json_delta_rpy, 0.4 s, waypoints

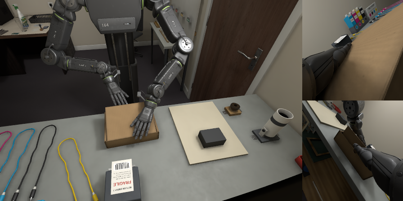R 363 -45 53, 19 8 -98, 90 39 20, 22, tips 46 87 63, 22 118 85, 4 126 89, -13 120 84, -34 103 71. L 554 45 27, 13 -25 -96, -86 45 -23, 25, tips 46 -88 62, 20 -121 81, 4 -128 85, -15 -122 82, -34 -103 71. Base. Camera 1018 5 650, -72 15 -68, 20 98 0

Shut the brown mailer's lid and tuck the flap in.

{"right": {"position": {"x": -1.3, "y": 0.6, "z": -3.2}, "rotation": {"roll": -0.1, "pitch": 0.5, "yaw": -0.1}, "grip": 0.31, "thumb": {"thumb_x": -0.8, "thumb_y": 0.4, "thumb_z": 0.0}, "index": {"index_x": 0.0, "index_y": 2.0, "index_z": -3.0}, "middle": {"middle_x": -1.7, "middle_y": 5.4, "middle_z": -10.1}, "ring": {"ring_x": -2.9, "ring_y": 2.0, "ring_z": -2.6}, "little": {"little_x": 0.0, "little_y": -0.1, "little_z": 0.1}}, "left": {"position": {"x": 1.1, "y": 1.5, "z": -11.1}, "rotation": {"roll": 0.4, "pitch": -4.2, "yaw": 0.0}, "grip": 0.26, "thumb": {"thumb_x": -0.2, "thumb_y": 0.1, "thumb_z": 1.0}, "index": {"index_x": 3.2, "index_y": 7.3, "index_z": 7.3}, "middle": {"middle_x": 0.1, "middle_y": 0.3, "middle_z": 0.1}, "ring": {"ring_x": 0.0, "ring_y": 0.3, "ring_z": -0.4}, "little": {"little_x": -0.1, "little_y": 0.0, "little_z": 0.0}}, "base": {"forward": 0.1, "left": -0.1, "turn_left": 0.0}}
